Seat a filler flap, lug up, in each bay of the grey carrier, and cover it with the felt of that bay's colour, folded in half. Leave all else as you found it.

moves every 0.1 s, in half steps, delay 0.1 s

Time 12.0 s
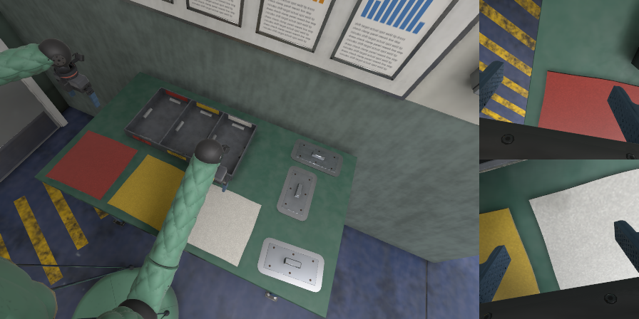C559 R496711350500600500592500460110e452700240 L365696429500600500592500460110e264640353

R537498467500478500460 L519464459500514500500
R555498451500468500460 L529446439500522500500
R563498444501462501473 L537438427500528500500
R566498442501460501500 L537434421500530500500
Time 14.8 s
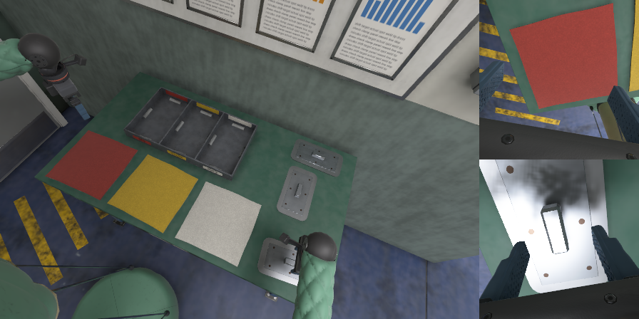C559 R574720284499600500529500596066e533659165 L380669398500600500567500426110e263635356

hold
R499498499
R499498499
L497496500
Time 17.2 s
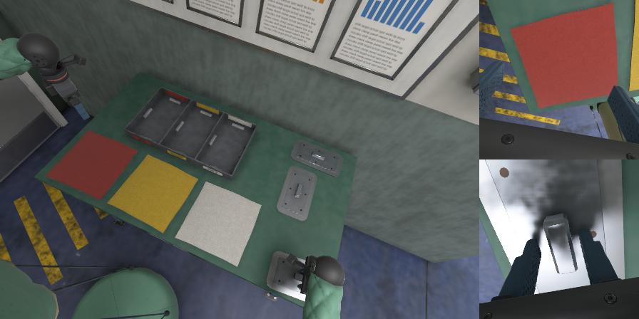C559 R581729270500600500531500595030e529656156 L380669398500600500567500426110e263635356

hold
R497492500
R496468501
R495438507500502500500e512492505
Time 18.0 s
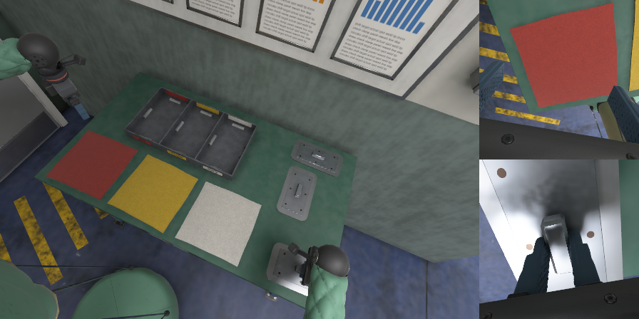C559 R577713277500600500537500593021e532655158 L380669398500600500567500426110e263635355

R449480593500536500500e489562593
R449488599500536500500e484562600
R445494600501536499500e480564606
R445494600501534499500e474562609
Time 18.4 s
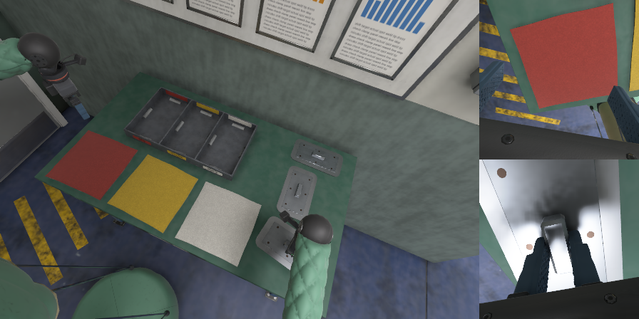C559 R569710293500600499556500583021e530667174 L380669398500600500567500426110e263635356

R443496601501534501500
R445494600501534501500
R446494599501536499500
R446494599501536499500
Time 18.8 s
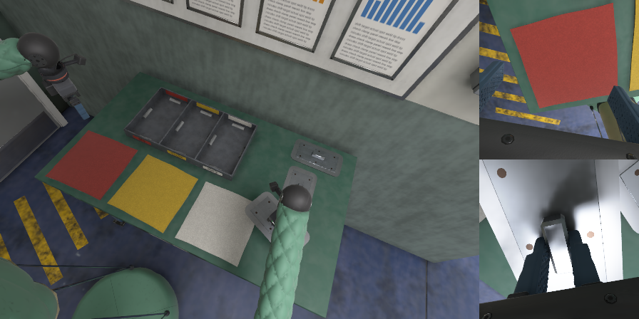C559 R556710317500600500577500563021e523678195 L380669398500600500567500426110e263635356

R446494602500536500500e453540622
R448496597501534501500e449534620
R448496597501534501500
R448494597501534499500
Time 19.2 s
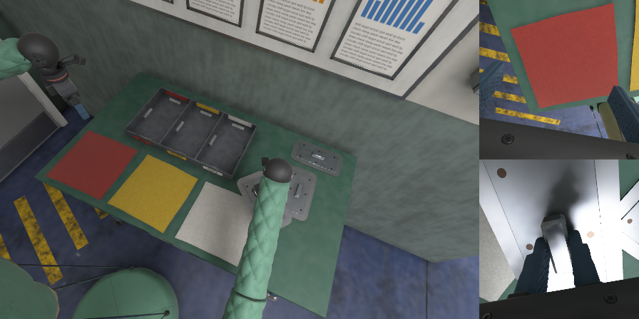C559 R547710336500600500590500544021e514687218 L380669398500600500567500426110e262635355

R445494600501534499500
R446494599500534500500
R449494596501534501500
R449494599501536501500
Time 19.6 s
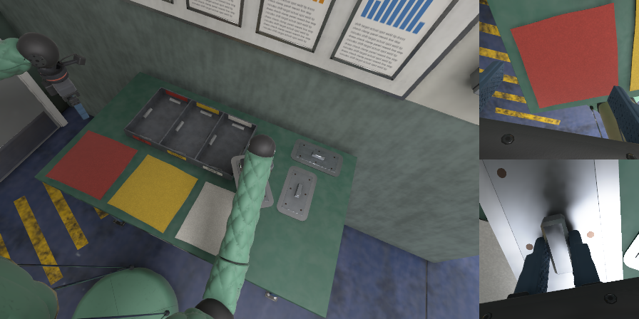C559 R534710359500600500598500517021e504690239 L379669398500600500567500426110e262634355

R449496599501536499500
R446496599501536499500e440488613
R446496599500534500500
R449494596500534500500
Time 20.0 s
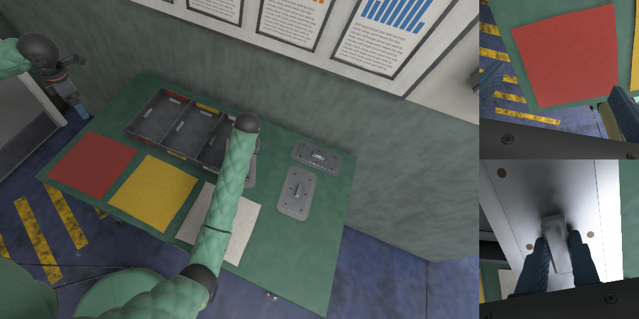C559 R523710381500600500600500491021e492689260 L379669398500600500567500426110e262634355

R449494596501534499500
R451500592503534500500
R460522573501528501500
R471544552501520501500
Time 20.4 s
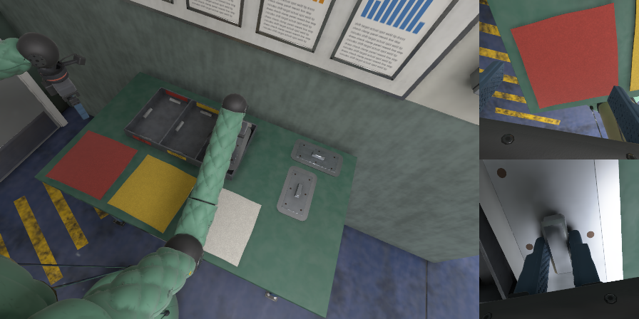C559 R514710398500600500595500470021e481685279 L379669398500600500567500426110e262634355

R487556522
R498550504501502499500
R503532495
R503508495
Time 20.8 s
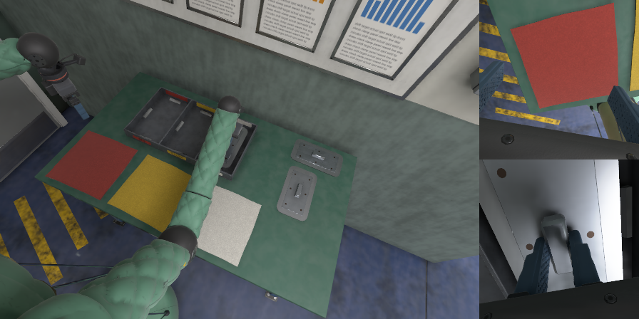C559 R510722406500600500592500461021e476683285 L379669398500600500567500426110e263635356

hold
hold
hold
hold
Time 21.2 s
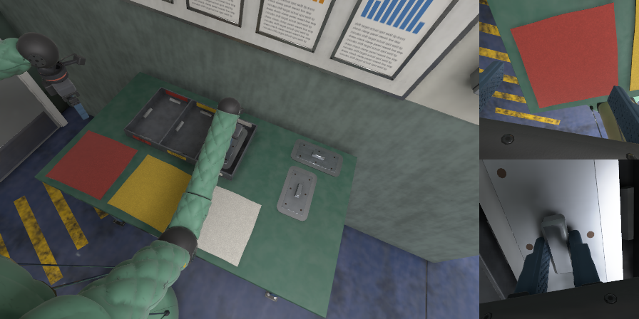C559 R510723406500600500592500461021e476683284 L379669398500600500567500426110e262634355

R504496496
hold
hold
hold
R506504500
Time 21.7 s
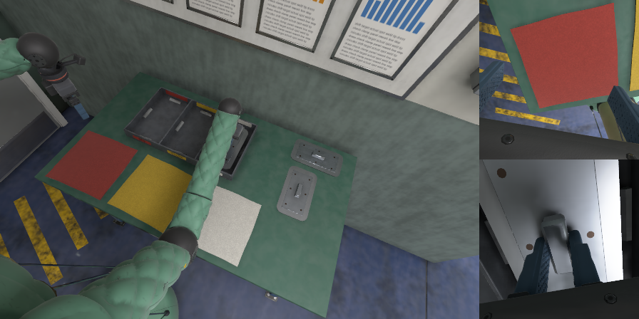C559 R511723406500600500592500461021e477683284 L380669398500600500567500426110e262635355

R508514503
R507520502
R504518499
R502510496
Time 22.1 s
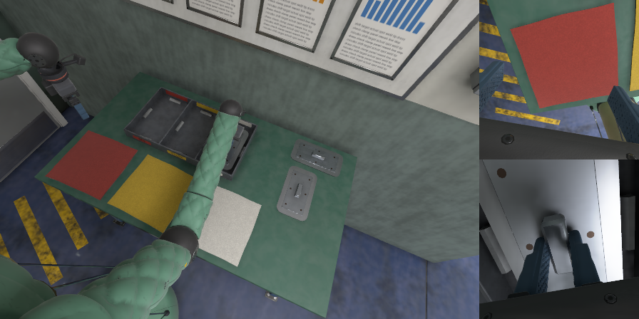C559 R512726406500600500592500461021e477683285 L379669398500600500567500426110e262635355

hold
hold
hold
R500494497
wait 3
R500494497
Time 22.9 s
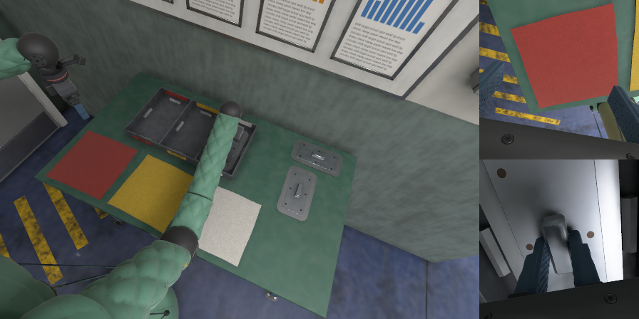C559 R512727406500600500592500461021e477683284 L380669398500600500567500426110e263635355

hold
hold
hold
R500496497500500500522
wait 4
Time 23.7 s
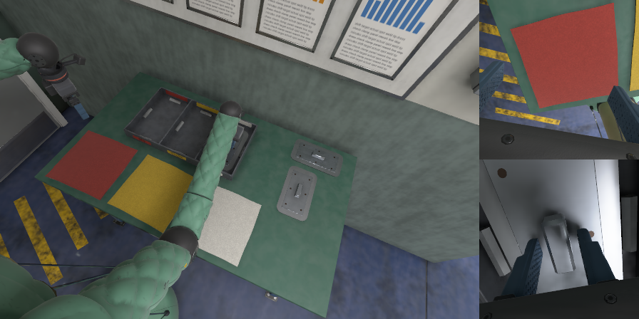C559 R512727406500600500592500461038e477683284 L379669398500600500567500426110e262634355

hold
R501492499
R501468499
R507440499500500500522
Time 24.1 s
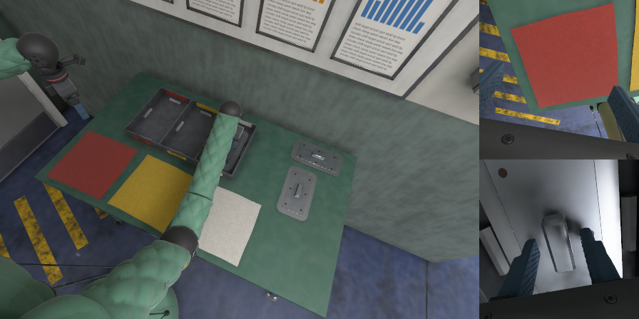C559 R512727406500600500592500461043e477683284 L379669398500600500567500426110e263635355

R521420497500494500500
R541416495500486500500
R561438494499476501500
R574460493499466501500
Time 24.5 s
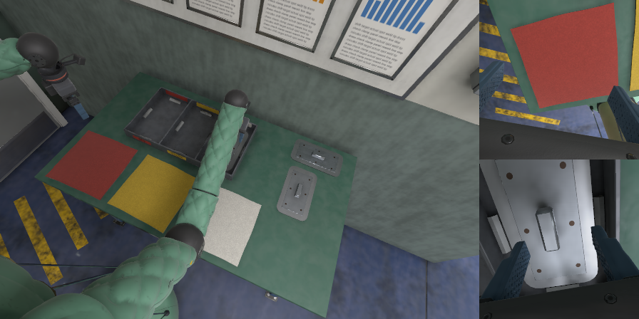C559 R517711406501600500595499468065e481681286 L379669398500600500567500426110e263635355

R587472492500460500500
R591476491501460501500
R596478490501460501500
R591478491500460500500
